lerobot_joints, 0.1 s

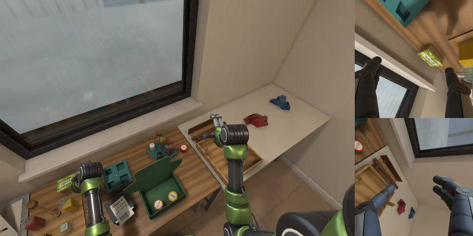R joints 3 2 131 2 -107 -2, 582 -240 379, 91 0 -42, 42 0 91, 79, tips 0 -49 146, 12 47 147, -12 47 147. L joints 17 -7 108 -40 -93 -32, 471 452 180, 55 43 -71, -81 48 -34, 126, tips 0 76 146, 12 -74 147, -12 -74 146. Torso joints 816. Base. Camera 112 -8 971, 67 -7 -74, -10 -99 0
{"right_j1.pos": 3.3, "right_j2.pos": 1.8, "right_j3.pos": 130.7, "right_j4.pos": 1.7, "right_j5.pos": -107.4, "right_j6.pos": -2.4, "right_grip.pos": 63, "right_thumb_x.pos": 0.0, "right_thumb_y.pos": -48.8, "right_thumb_z.pos": 145.9, "right_index_x.pos": 11.5, "right_index_y.pos": 47.3, "right_index_z.pos": 146.9, "right_middle_x.pos": -11.5, "right_middle_y.pos": 47.3, "right_middle_z.pos": 146.9, "left_j1.pos": 17.2, "left_j2.pos": -6.5, "left_j3.pos": 108.0, "left_j4.pos": -40.0, "left_j5.pos": -93.1, "left_j6.pos": -31.8, "left_grip.pos": 100, "left_thumb_x.pos": 0.0, "left_thumb_y.pos": 75.6, "left_thumb_z.pos": 145.8, "left_index_x.pos": 11.5, "left_index_y.pos": -73.6, "left_index_z.pos": 146.9, "left_middle_x.pos": -11.5, "left_middle_y.pos": -74.2, "left_middle_z.pos": 146.5, "t1.pos": 816.0, "forward.pos": 0.0, "left.pos": 0.0, "turn_left.pos": 0.0}

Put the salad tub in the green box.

{"right_j1.pos": 3.3, "right_j2.pos": 1.8, "right_j3.pos": 130.7, "right_j4.pos": 1.6, "right_j5.pos": -107.4, "right_j6.pos": -2.3, "right_grip.pos": 63, "right_thumb_x.pos": 0.0, "right_thumb_y.pos": -49.1, "right_thumb_z.pos": 145.9, "right_index_x.pos": 11.5, "right_index_y.pos": 47.7, "right_index_z.pos": 146.9, "right_middle_x.pos": -11.5, "right_middle_y.pos": 47.7, "right_middle_z.pos": 146.9, "left_j1.pos": 28.0, "left_j2.pos": 3.8, "left_j3.pos": 96.3, "left_j4.pos": -39.9, "left_j5.pos": -84.7, "left_j6.pos": -63.8, "left_grip.pos": 100, "left_thumb_x.pos": 0.0, "left_thumb_y.pos": 75.5, "left_thumb_z.pos": 145.8, "left_index_x.pos": 11.5, "left_index_y.pos": -72.8, "left_index_z.pos": 147.4, "left_middle_x.pos": -11.5, "left_middle_y.pos": -73.7, "left_middle_z.pos": 147.1, "t1.pos": 816.0, "forward.pos": 0.3, "left.pos": -0.1, "turn_left.pos": 0.0}
